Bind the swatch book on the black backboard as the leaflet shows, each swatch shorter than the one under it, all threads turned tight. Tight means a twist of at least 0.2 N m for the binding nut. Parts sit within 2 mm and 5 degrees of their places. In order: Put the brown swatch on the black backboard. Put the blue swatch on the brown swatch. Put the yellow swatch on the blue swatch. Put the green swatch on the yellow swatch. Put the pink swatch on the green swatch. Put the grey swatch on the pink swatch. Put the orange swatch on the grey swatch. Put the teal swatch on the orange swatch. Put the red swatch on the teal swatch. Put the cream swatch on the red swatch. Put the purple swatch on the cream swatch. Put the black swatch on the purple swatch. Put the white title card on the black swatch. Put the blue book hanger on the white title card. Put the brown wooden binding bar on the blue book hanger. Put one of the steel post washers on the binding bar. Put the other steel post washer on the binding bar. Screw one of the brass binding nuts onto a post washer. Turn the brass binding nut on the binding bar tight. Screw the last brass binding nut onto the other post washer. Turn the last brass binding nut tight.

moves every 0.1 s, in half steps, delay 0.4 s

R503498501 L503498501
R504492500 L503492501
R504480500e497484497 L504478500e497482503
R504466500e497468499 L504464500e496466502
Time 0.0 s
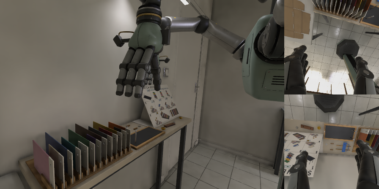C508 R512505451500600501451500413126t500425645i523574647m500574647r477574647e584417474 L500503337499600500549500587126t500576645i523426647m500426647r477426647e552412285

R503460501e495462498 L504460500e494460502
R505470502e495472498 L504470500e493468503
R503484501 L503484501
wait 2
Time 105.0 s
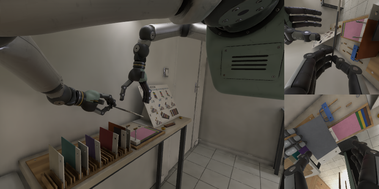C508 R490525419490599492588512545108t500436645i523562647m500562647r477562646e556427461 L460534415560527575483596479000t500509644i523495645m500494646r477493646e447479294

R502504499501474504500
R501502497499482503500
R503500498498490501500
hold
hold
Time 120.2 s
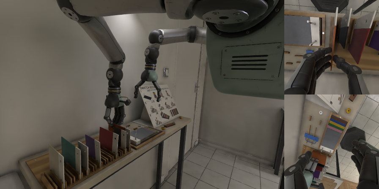C508 R506526440494600498598505479107t500436645i523562646m500561646r477562647e572432473 L466556413500600501438501422000t500510645i523493647m500493647r477493647e455449347

L501470497
L503444498i500513494
L503420498
L502402499
L501400497e507442486
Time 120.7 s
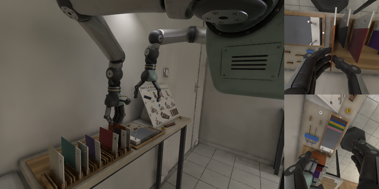C508 R506526440494600498598505479107t500436645i523562646m500561646r477562647e572432473 L465554413500600501438501421000t500508644i523493646m500493646r477493646e455449347

L501416497506500494500e500454471
R501498497500498500500 L501438497514500488500
R496498493500492500500 L499474496521500481500
R492498488501484502500 L498498494528500477500
R489498483499476503500e488496493 L497510492529500475500
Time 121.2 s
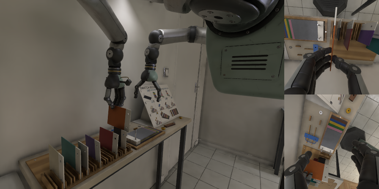C508 R506526440494600498598505479107t500436645i523562646m500561646r477562647e572432473 L466531413500600502438502422000t500508644i523493646m500493646r477493646e455437343

R487496477498468504500e487492492 L498508494530500477500
R487496477499464506500 L501508497532500476500
R487498477501462504500 L502510496532500476500
R485496478499462506500 L502510496529500475500
R485496478499464506500 L501510497529500475500
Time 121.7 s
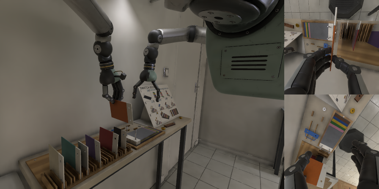C508 R504526437494600497600506494107t500436645i523562646m500561646r477562647e571431472 L465527412519595524441531425000t500508644i523493646m500493646r477493646e448440325

R485498478499464506500 L501510497530500477500
R485498478499462506500 L501510497532500476500
R486498476501464504500 L502510499532500476500
R484500472501464504500 L504512502529500475500t500479489i500514494e506548469
R481504472498464504500 L507510503529500475500e508546476
